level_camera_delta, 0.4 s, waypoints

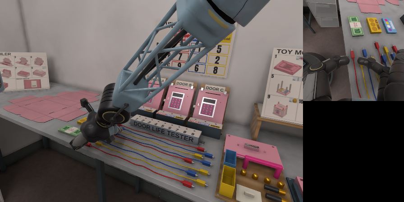R -214 360 553, -47 72 51, 63 -13 77, 20, tips 0 -23 158, 30 123 159, 0 21 160, -30 123 159. Base. Camera 402, 2 34 94, 100 -5 0

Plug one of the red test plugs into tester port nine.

R496505500503505502501t500500499i500503497m500500500r500503497 B500500500
